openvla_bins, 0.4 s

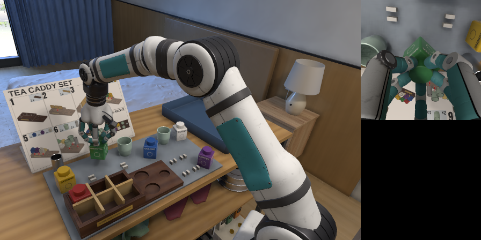R -289 66 868, -15 83 55, -98 -21 6, 27, tips 0 -22 146, 20 -6 146, 13 17 146, -13 18 146, -21 -7 146. Camera 651, 8 -86 -51

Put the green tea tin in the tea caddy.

147 137 66 132 76 96 20 128 128 128 128 128 128 128 128 128 128 128 128 128 128 128
